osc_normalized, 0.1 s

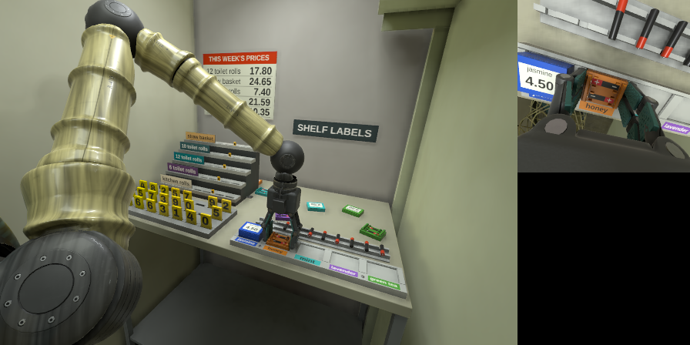R 332 -597 876, 0 0 -100, -62 -78 0, 65. Camera -212 -368 1249, 92 -26 -30, -26 -96 4

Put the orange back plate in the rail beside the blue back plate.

[0.000, -0.001, 0.006, 0.000, 0.000, 0.000, -0.43]
